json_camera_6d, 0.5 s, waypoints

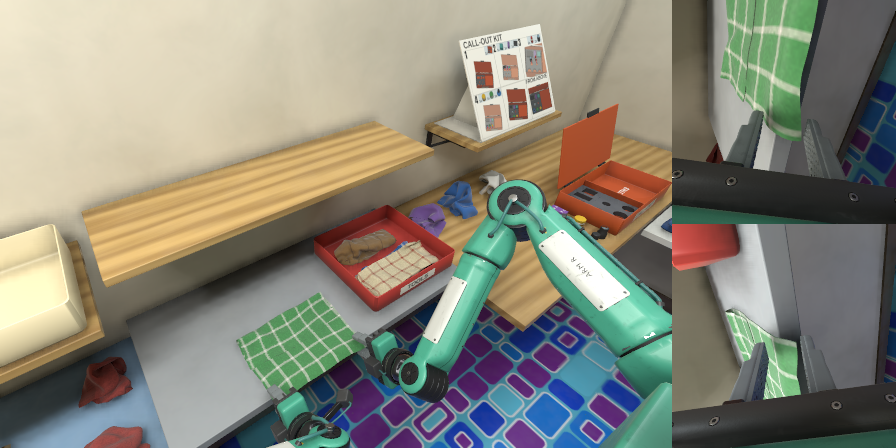R 59 285 877, -51 -4 86, 30 93 22, 32. L -122 370 777, -52 -2 86, 31 93 21, 40. Base. Camera 1605, -1 -79 -61
{"right": {"position": [0.059, 0.285, 0.877], "rotation": [0.805, -0.370, 0.463, 0.301, 0.928, 0.219], "gripper": 0.032}, "left": {"position": [-0.122, 0.370, 0.777], "rotation": [0.801, -0.368, 0.472, 0.305, 0.929, 0.208], "gripper": 0.040}, "base": [0.000, 0.000, 0.000]}

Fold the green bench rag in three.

{"right": {"position": [0.056, 0.277, 0.875], "rotation": [0.805, -0.370, 0.464, 0.301, 0.928, 0.219], "gripper": 0.032}, "left": {"position": [-0.123, 0.361, 0.772], "rotation": [0.806, -0.365, 0.467, 0.303, 0.931, 0.204], "gripper": 0.032}, "base": [0.000, 0.000, 0.000]}
